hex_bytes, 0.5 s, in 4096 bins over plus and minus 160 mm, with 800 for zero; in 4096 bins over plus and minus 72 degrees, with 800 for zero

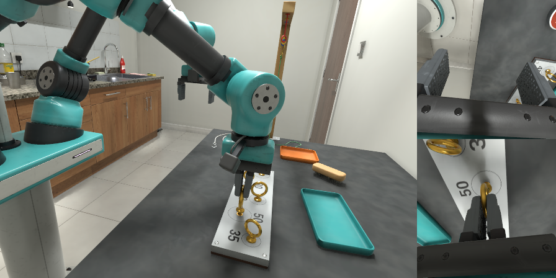R 86 247 423, 0 100 0, -96 0 27, 6. L -34 131 800, 0 100 0, 96 0 -27, 94. Camera 331, 2 33 95, 100 -6 0

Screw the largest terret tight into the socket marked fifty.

8007FB8027FF7FCCBCB77800800800800800800000
